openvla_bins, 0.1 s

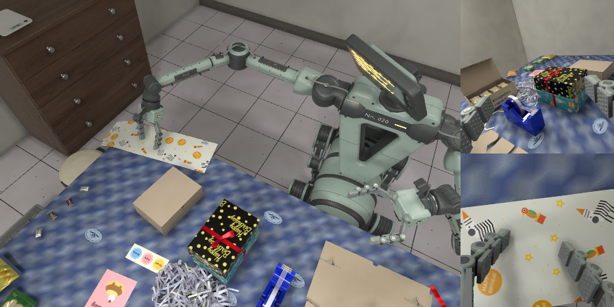R -323 -50 1239, -20 79 58, -79 -48 38, 80. L 323 160 786, -98 17 -5, -17 -78 60, 116. Camera 972, 1 -61 -79

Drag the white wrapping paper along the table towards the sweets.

128 126 120 128 126 125 176 128 128 128 128 128 128 255
